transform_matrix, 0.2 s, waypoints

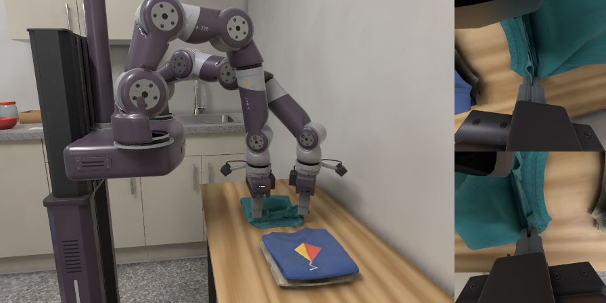R 346 -84 38, 0 13 -99, -1 -99 -13, 4. L 479 -98 42, 0 13 -99, 42 90 12, 4. Base. Camera 149 -914 421, 13 96 -23, 99 -14 -1
right matrix: 1.000 -0.008 0.002 0.346 -0.008 -0.991 0.132 -0.084 0.001 -0.132 -0.991 0.038; gripper: 0.004
left matrix: -0.906 0.424 -0.004 0.479 0.420 0.898 0.134 -0.098 0.061 0.120 -0.991 0.042; gripper: 0.004
base: 0.000 0.000 0.000

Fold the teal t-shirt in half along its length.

right matrix: 1.000 -0.007 -0.001 0.345 -0.007 -0.991 0.132 -0.085 -0.002 -0.132 -0.991 0.036; gripper: 0.000
left matrix: -0.905 0.425 0.000 0.480 0.421 0.897 0.133 -0.099 0.056 0.121 -0.991 0.040; gripper: 0.000
